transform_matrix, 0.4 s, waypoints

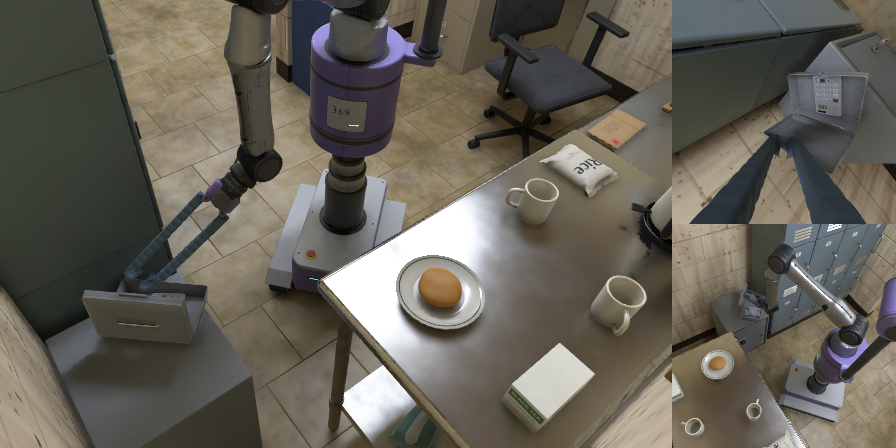R 824 -365 241, 63 -56 -53, 16 77 -62, 16. Camera 1485 209 1333, -66 -10 -75, -21 98 5
matrix: -0.757 0.161 0.633 0.824 -0.305 0.770 -0.560 -0.365 -0.578 -0.617 -0.534 0.241; gripper: 0.016

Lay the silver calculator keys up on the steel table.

matrix: -0.768 0.190 0.612 0.845 -0.241 0.799 -0.551 -0.360 -0.593 -0.571 -0.568 0.237; gripper: 0.063
